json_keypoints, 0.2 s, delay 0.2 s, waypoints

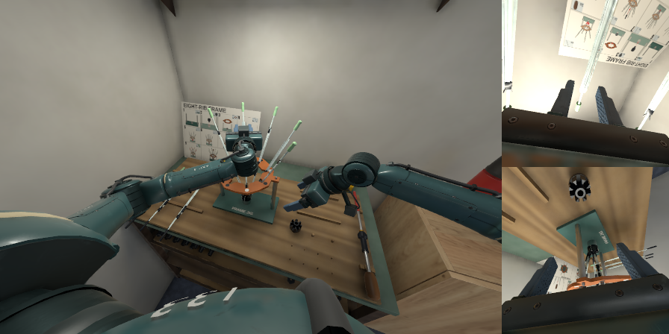R 479 7 935, 16 55 -82, -97 26 -1, 96. L 621 233 1062, 92 39 -4, -39 92 0, 36. Base. Head 19 40. Camera 110 28 1342, 72 25 -64, 33 -95 0
{"right": {"points": [459.7, -58.9, 1032.9, 534.8, -7.6, 935.5, 422.8, 22.3, 933.9]}, "left": {"points": [510.6, 187.2, 1066.0, 610.5, 259.2, 1061.8, 632.1, 207.6, 1061.8]}, "base": [0.0, 0.0, 0.000], "head": [0.332, 0.699]}

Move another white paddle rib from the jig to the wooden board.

{"right": {"points": [459.3, -59.7, 1033.5, 534.5, -8.4, 936.1, 422.4, 21.5, 934.5]}, "left": {"points": [521.2, 190.2, 1067.6, 620.9, 262.4, 1063.0, 642.6, 210.8, 1062.9]}, "base": [-0.1, 0.1, 0.000], "head": [0.319, 0.699]}
